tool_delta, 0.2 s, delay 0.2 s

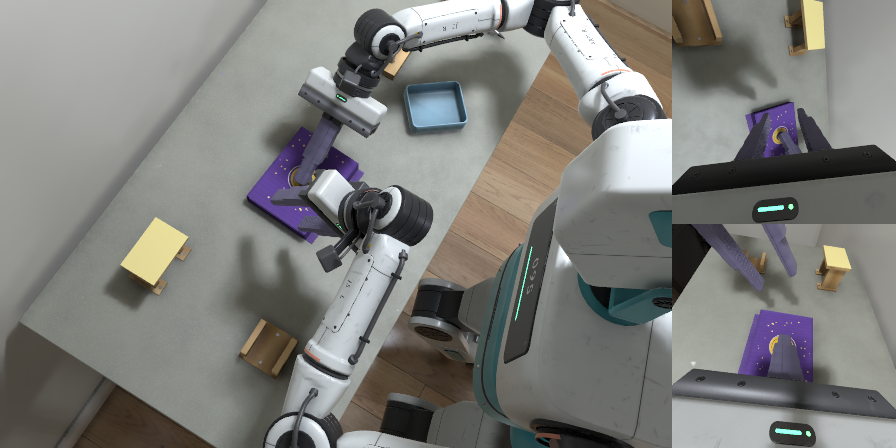R 46 1100 474, -40 70 -60, -84 0 55, 0. L 29 1032 386, -48 82 32, -68 -58 45, 50. Base. Camera 1940, 8 94 33, 100 -9 0

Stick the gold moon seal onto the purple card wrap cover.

R506500454500498501524 L526515490500500500507
